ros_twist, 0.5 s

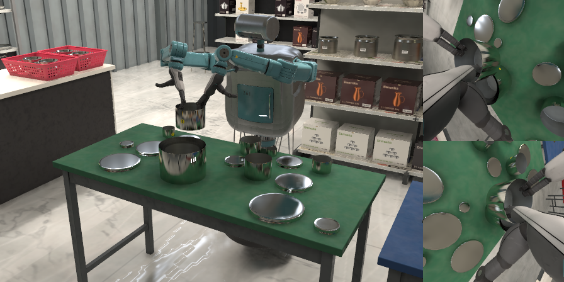R 624 -216 263, 33 -56 -76, 22 83 -51, 96, tips 15 -37 106, 21 130 107, 4 131 108. L 624 47 262, 33 56 -76, -21 83 51, 96, tips 15 37 106, 21 -130 107, 4 -131 108. Base. Camera 2194 881 803, -82 -45 -36, -48 88 -1

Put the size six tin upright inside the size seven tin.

right_twist: {linear: {x: 0.000, y: 0.000, z: 0.000}, angular: {x: 0.00, y: 0.00, z: 0.00}}
right_gripper: {position: 0.096}
right_thumb: {thumb_x: 0.000, thumb_y: 0.000, thumb_z: 0.000}
right_index: {index_x: 0.000, index_y: 0.000, index_z: 0.000}
right_middle: {middle_x: 0.000, middle_y: 0.000, middle_z: 0.000}
left_twist: {linear: {x: 0.000, y: 0.000, z: 0.000}, angular: {x: 0.00, y: 0.00, z: 0.00}}
left_gripper: {position: 0.096}
left_thumb: {thumb_x: 0.000, thumb_y: 0.000, thumb_z: 0.000}
left_index: {index_x: 0.000, index_y: 0.000, index_z: 0.000}
left_middle: {middle_x: 0.000, middle_y: 0.000, middle_z: 0.002}
cmd_vel: {linear: {x: 0.225, y: -0.070}, angular: {z: 0.229}}
